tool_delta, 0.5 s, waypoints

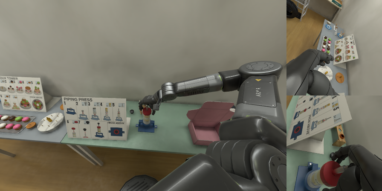R 26 490 395, 1 100 0, -87 0 50, 68, tips 15 5 124, 24 88 125, 7 88 125, -10 40 66, -21 39 59. L -502 141 219, -7 43 90, 96 -23 18, 96, tips 15 12 123, 21 -106 124, 4 -106 125, -13 -107 122, -28 -104 102. Base. Head -28 42. Camera 684, 0 67 74, 100 0 0

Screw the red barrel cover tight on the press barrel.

R498501500500500431501t500499500i500500500m500501500r500500500l500500500 L500500500500500500500 B500500500
